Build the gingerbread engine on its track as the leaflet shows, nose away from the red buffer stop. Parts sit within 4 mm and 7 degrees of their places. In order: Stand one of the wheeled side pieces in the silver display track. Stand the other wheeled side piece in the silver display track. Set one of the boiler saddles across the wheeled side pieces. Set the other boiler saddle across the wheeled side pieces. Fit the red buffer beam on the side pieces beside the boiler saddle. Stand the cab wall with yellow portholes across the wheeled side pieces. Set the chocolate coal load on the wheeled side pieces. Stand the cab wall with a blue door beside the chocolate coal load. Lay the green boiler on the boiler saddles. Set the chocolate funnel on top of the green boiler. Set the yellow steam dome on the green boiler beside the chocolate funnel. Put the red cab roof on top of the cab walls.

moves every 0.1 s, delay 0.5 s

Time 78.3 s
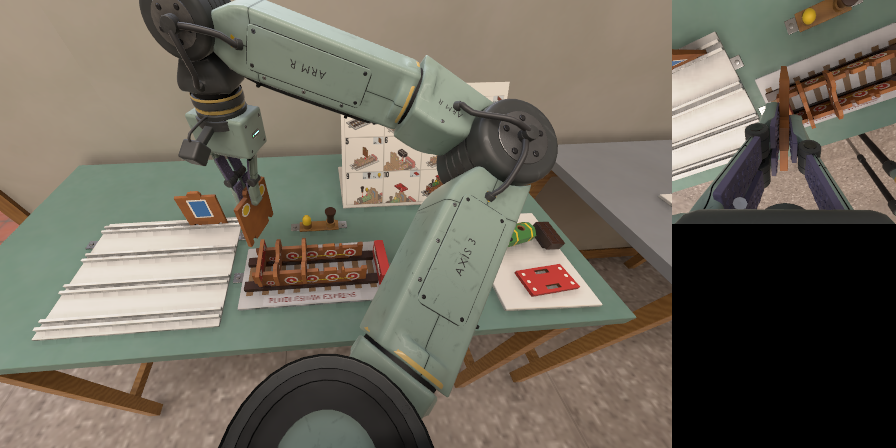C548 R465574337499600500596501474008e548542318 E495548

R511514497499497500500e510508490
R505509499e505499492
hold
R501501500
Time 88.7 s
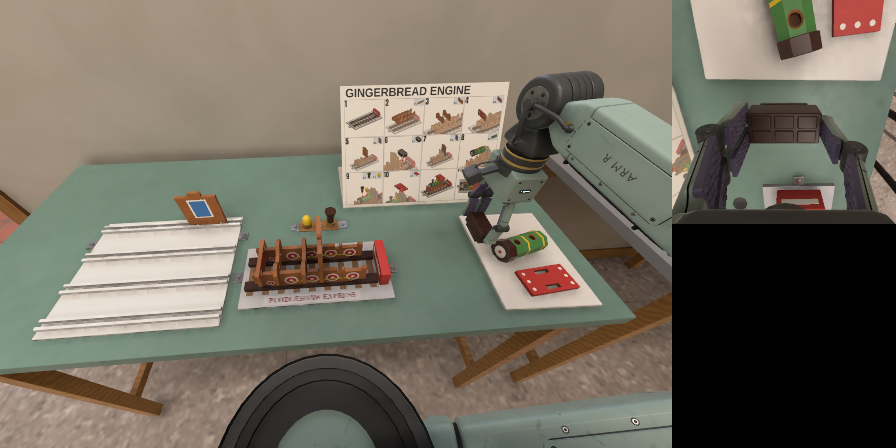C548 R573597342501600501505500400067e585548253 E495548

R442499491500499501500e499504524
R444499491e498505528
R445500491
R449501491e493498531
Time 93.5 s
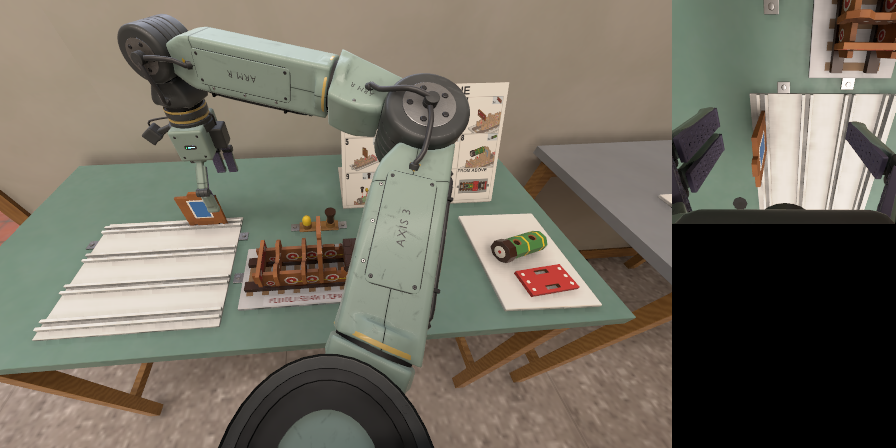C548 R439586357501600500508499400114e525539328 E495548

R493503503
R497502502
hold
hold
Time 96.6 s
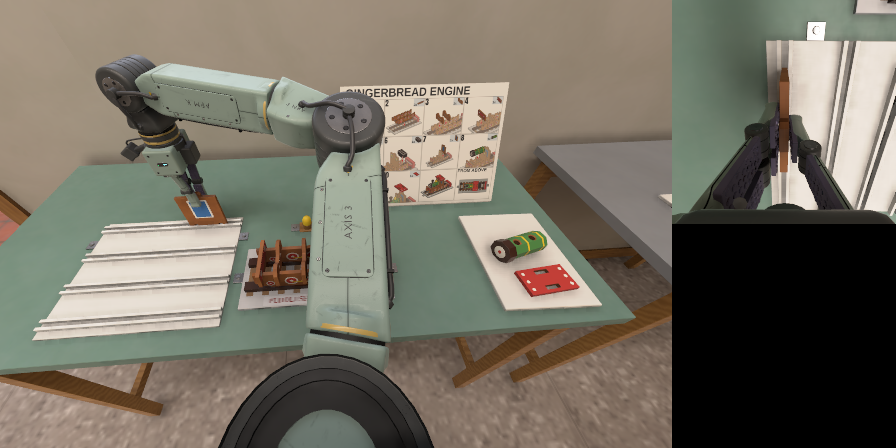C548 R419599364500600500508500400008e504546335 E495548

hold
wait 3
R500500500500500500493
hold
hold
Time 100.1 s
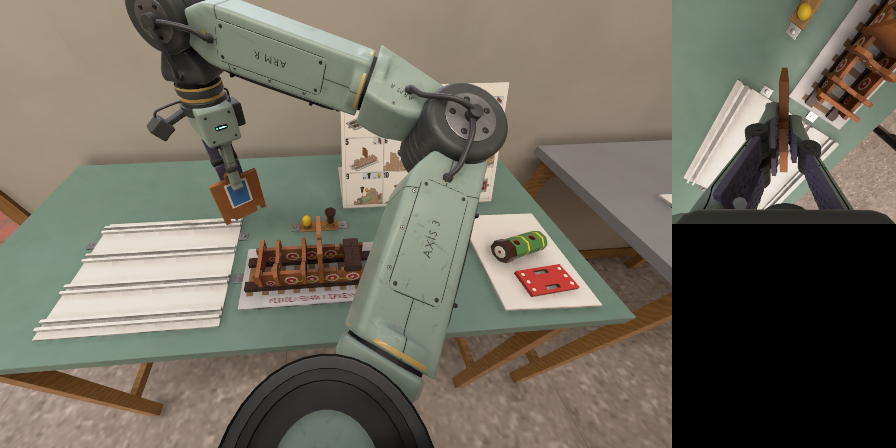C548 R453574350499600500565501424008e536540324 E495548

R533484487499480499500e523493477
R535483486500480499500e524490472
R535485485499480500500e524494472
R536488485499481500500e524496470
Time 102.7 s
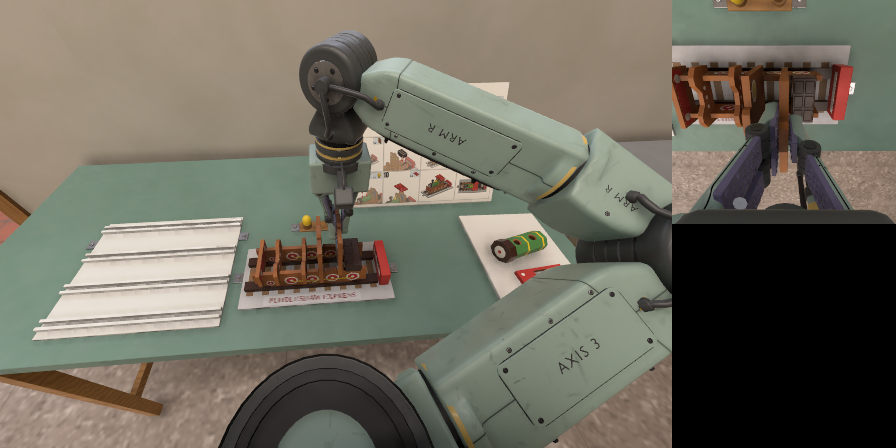C548 R501585331500600500600500507008e576548287 E495548

hold
R500501500
hold
hold
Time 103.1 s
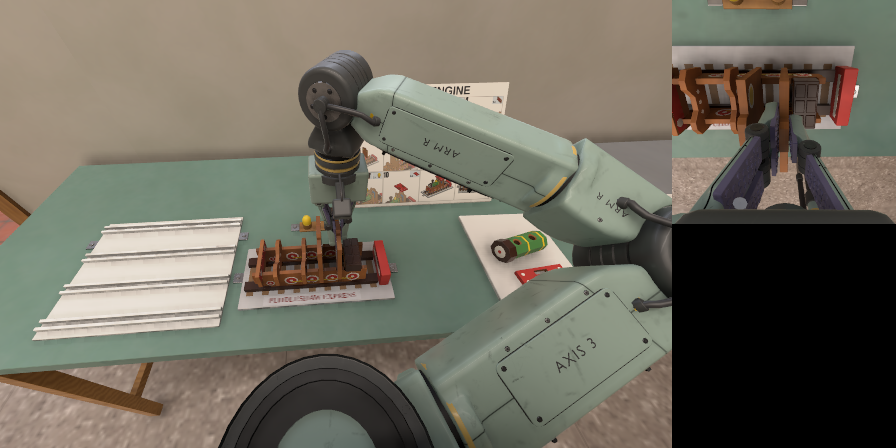C548 R501590331500600500600500507008e577550287 E495548

R500500500500500500514
hold
hold
hold
R500498500
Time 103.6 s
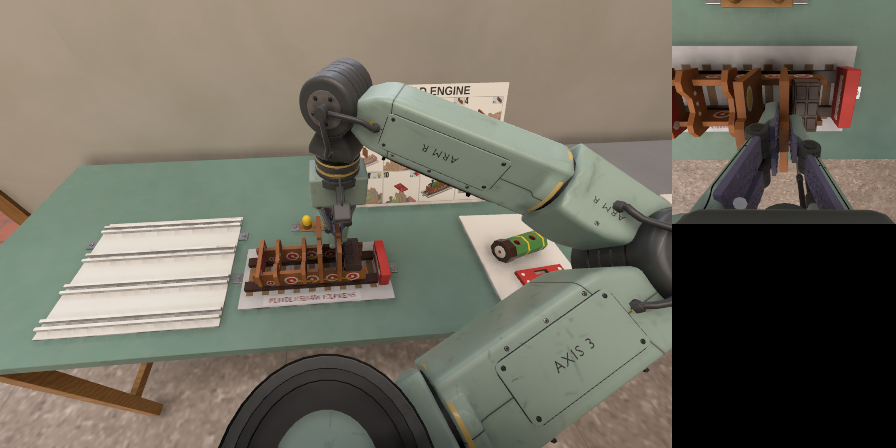C548 R501591331500600500600500507008e577551287 E495548

R500490500
R500478500
R502463501e495481497
R508456502500502500500e494478494
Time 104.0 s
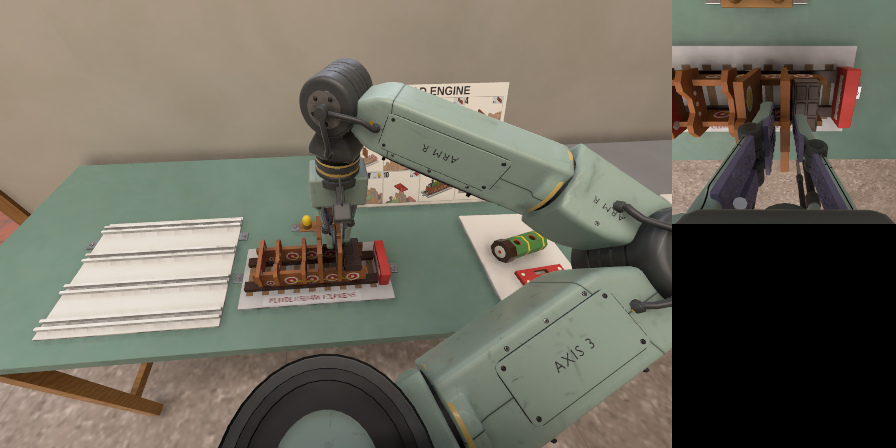C548 R501591331500600500600500507021e577551287 E495548

R525468505500507500500e502480477
R543490508499513500500e510488462
R554506510499518500500e514500461
R556511511500520500500e514509466
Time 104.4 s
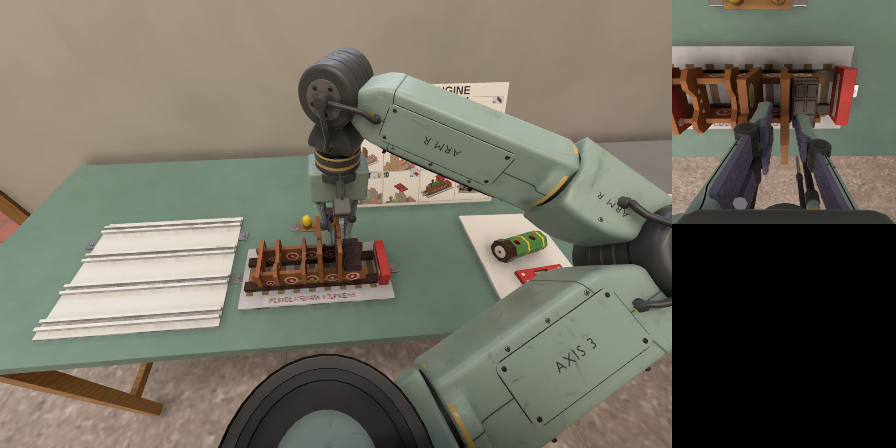C548 R501587331500600501600500507022e577549287 E495548

R552512510501519500500e512511472
R551513509500520499500e510510474
R547512509500520499500e506506480
R546512509500520499500
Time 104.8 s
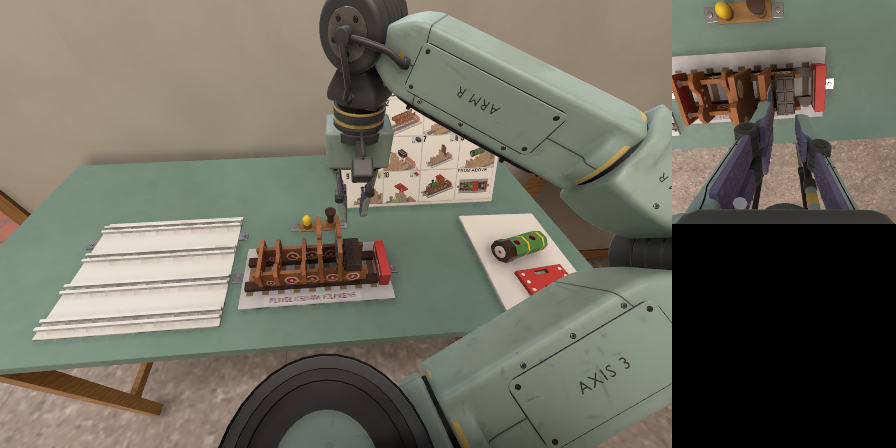C548 R510575332500600500600500498022e577542279 E495548

R545511509500520499500
R546511509500520500500
R544511509501520500500
R544511509501520499500
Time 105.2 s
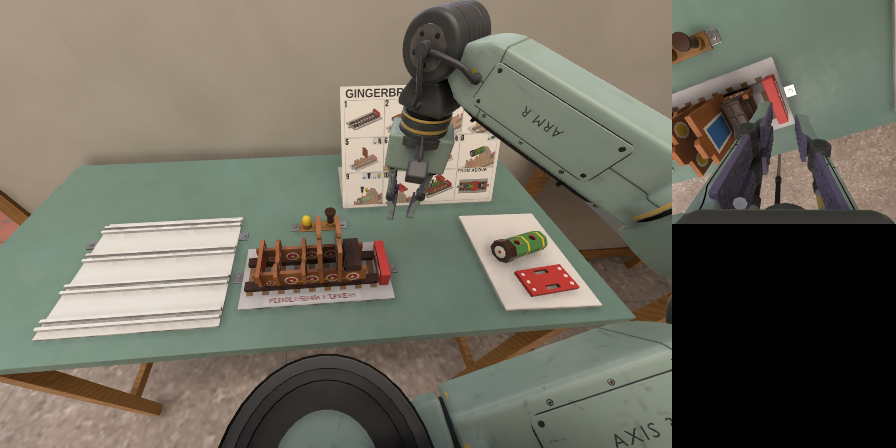C548 R532580337500600500596500470022e582546266 E495548

R545511509500520499500
R547511509500520499500
R549512509500520499500
R551513510501520499500
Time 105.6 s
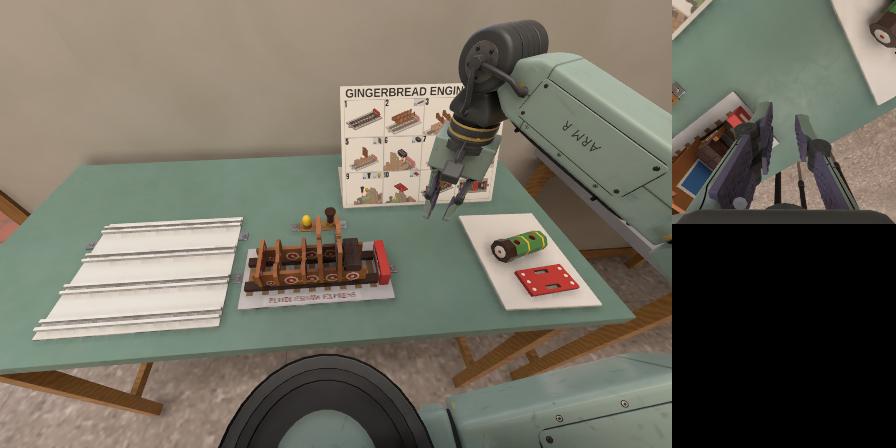C548 R551584340499600499583500444022e584549260 E495548

R552513511501520499500
R552513511501518499500
R544512509500514499500
R534511507500510499500
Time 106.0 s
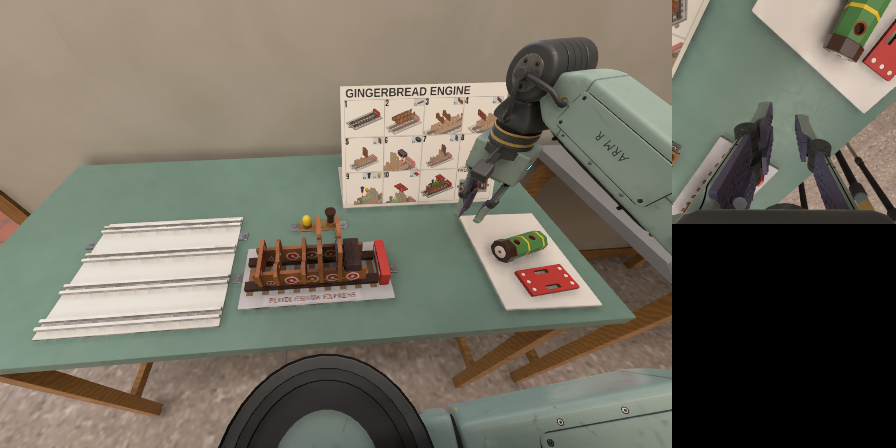C548 R570589344499600500564500423022e585551258 E495548

R520508505501506499500
R511505503501503499500
hold
R501500501
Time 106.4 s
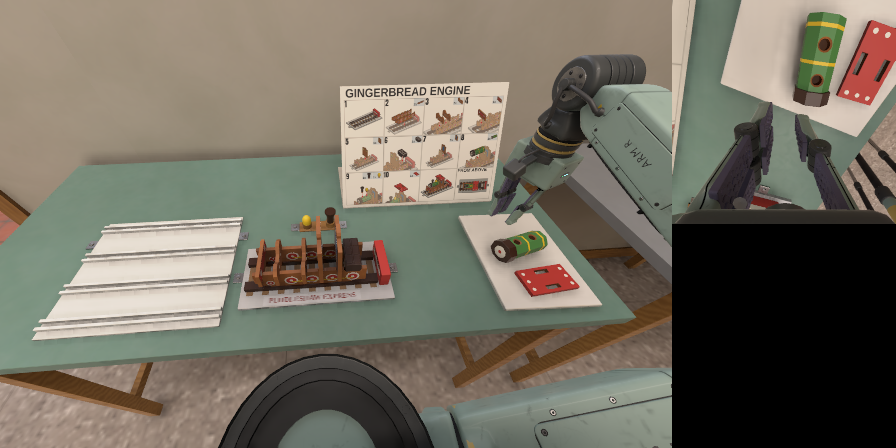C548 R591594348499600500540500409022e586553260 E495548

R500500500500500500500
R500500500
R500501499500500500540
R502504494500500500540
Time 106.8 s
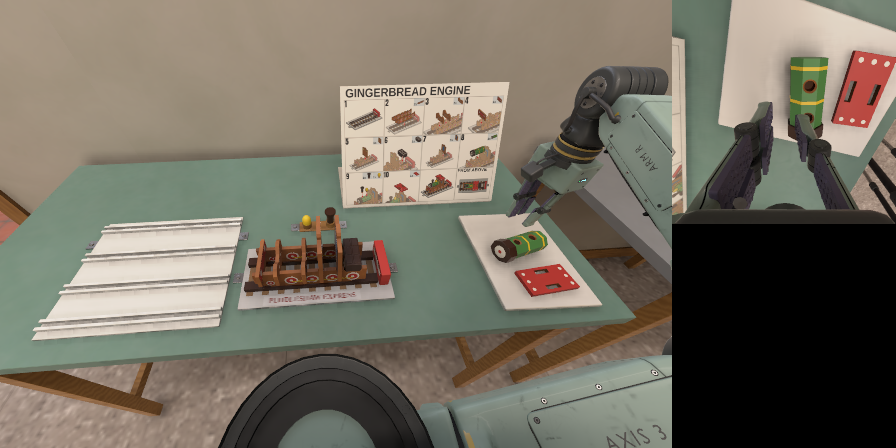C548 R602598350500600500530500405022e586555263 E495548

R505507487500500500540
R507510484500500500535
R507510485
R504508490
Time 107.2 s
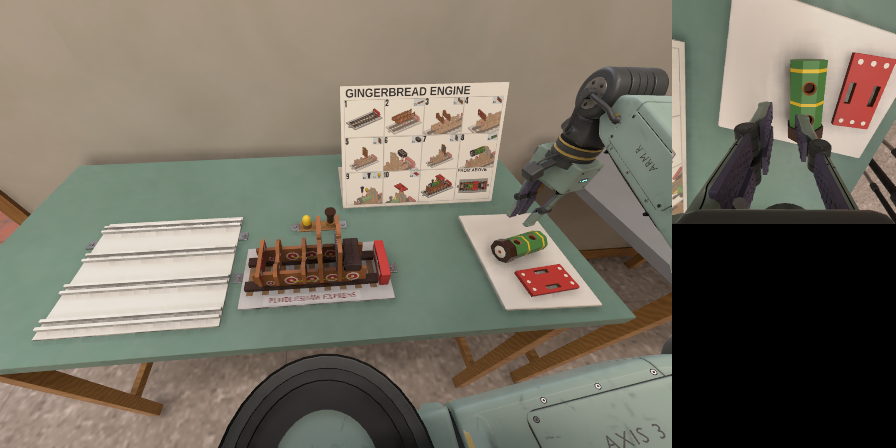C548 R602598350500600500530500405022e586555263 E495548

R502504494
R501502498
hold
hold
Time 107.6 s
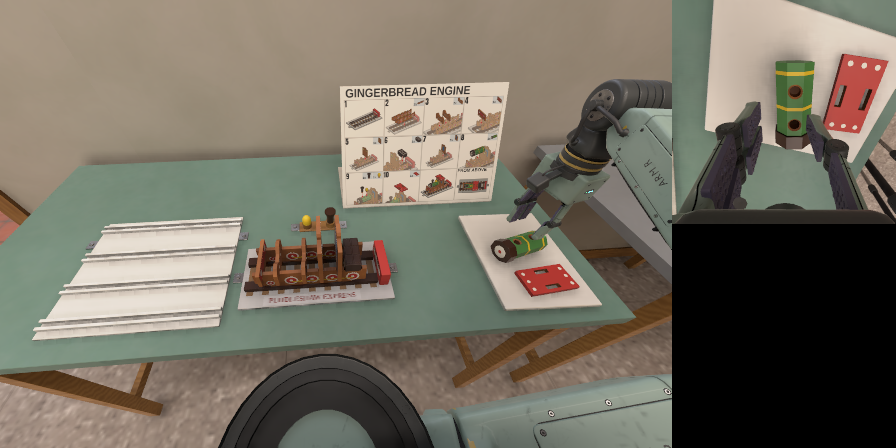C548 R604601345500600500530500405049e587557259 E495548

hold
R501505500500499500500
R501512500
R501519500
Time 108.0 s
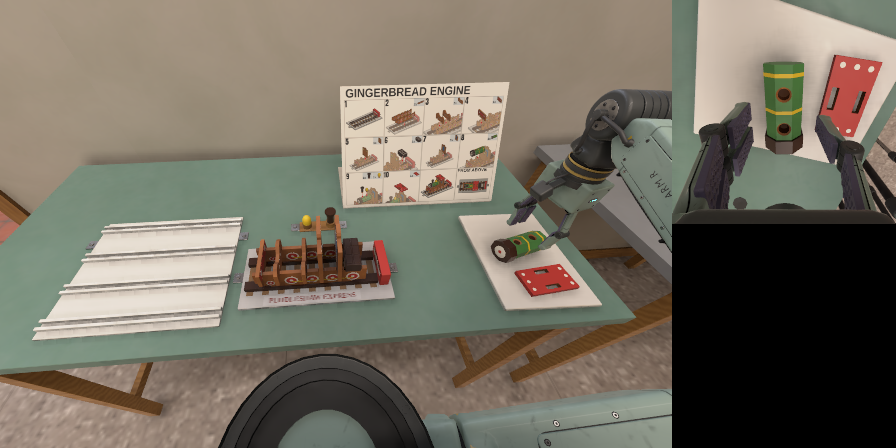C548 R605603343500600500530500405063e587558255 E495548

R500522500
R500520500
R500515500
R500509500
R500505500
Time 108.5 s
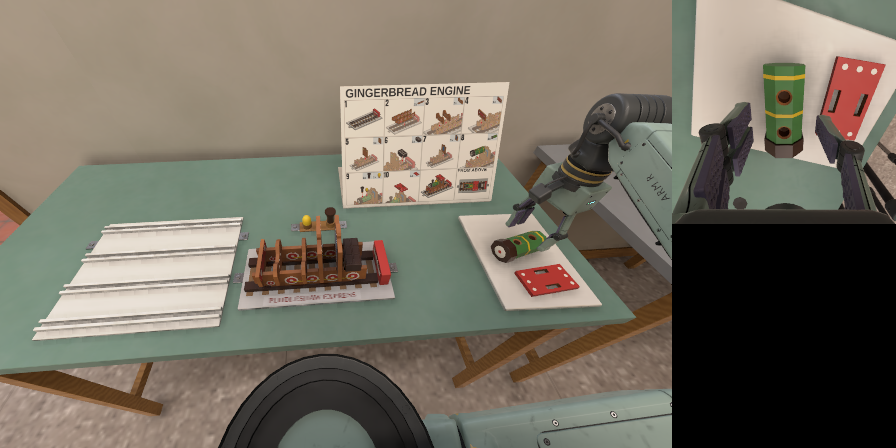C548 R605605343500600500531500405063e587559255 E495548

R500503500
hold
hold
hold
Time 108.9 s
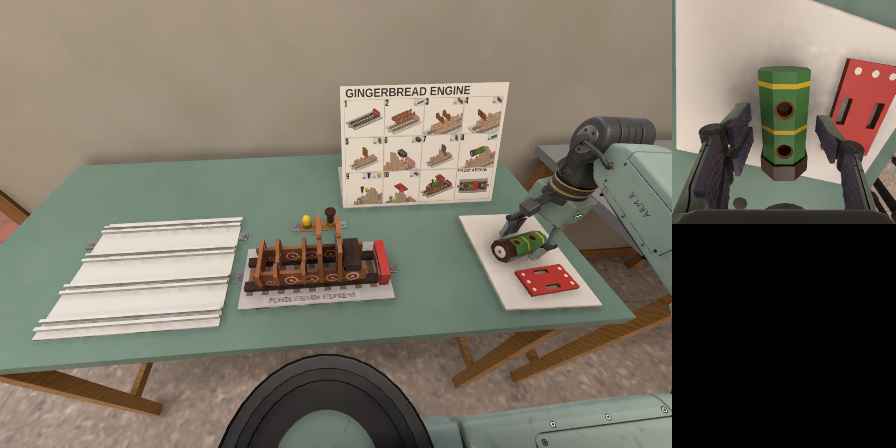C548 R605613343500600500531500405063e588563255 E495548

R500500500499499500479
hold
R500500500500500500500
hold
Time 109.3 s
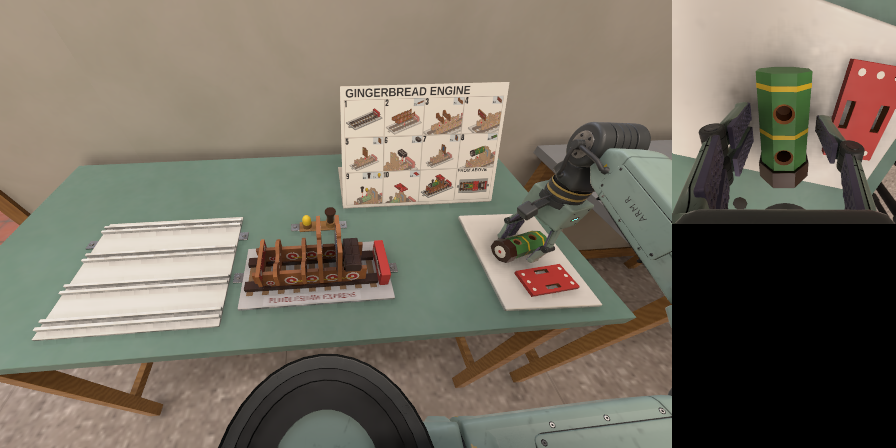C548 R605614343500600500531500405063e588564255 E495548

hold
hold
R500496500
R500490500
R499487500
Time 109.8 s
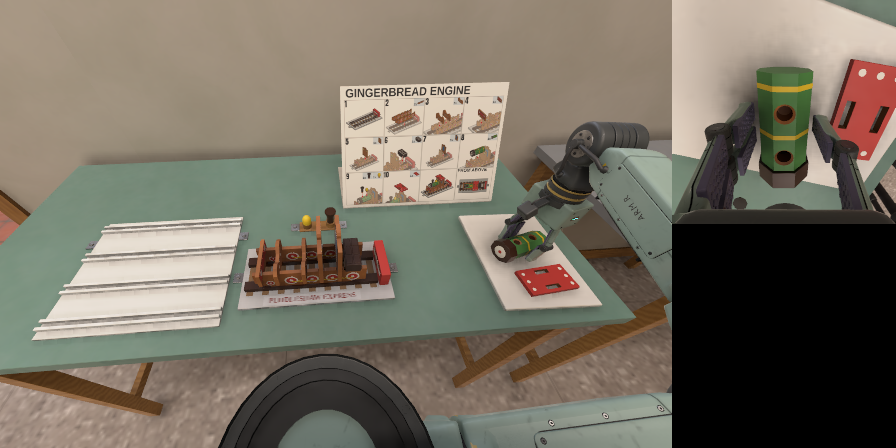C548 R605614343500600500532500405053e588564255 E495548

R499489500
R500493500
hold
hold
